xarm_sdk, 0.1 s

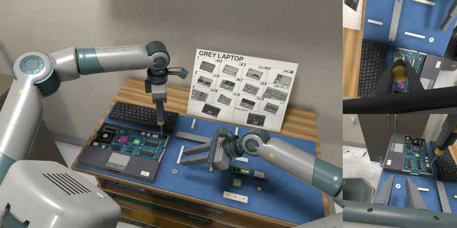R 467 -183 940, 15 78 -61, 98 -19 -1, 32. L 616 -77 996, 0 0 -100, -99 -17 0, 29. Base. Camera -56 -180 1696, 69 6 -72, 8 -100 0
right.set_servo_cartesian([467.3, -183.3, 939.9, -179.3, -52.3, 78.3])
right.set_gripper_position(212)
left.set_servo_cartesian([616.2, -77.3, 996.2, -179.9, -0.2, -80.1])
left.set_gripper_position(190)
base.move(0.0, 0.0, 0.0)

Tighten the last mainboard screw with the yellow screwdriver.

right.set_servo_cartesian([467.4, -183.2, 939.9, -179.2, -52.3, 78.3])
left.set_servo_cartesian([617.9, -76.8, 994.2, -180.0, -0.2, -117.6])
left.set_gripper_position(130)
base.move(0.0, 0.1, 0.0)
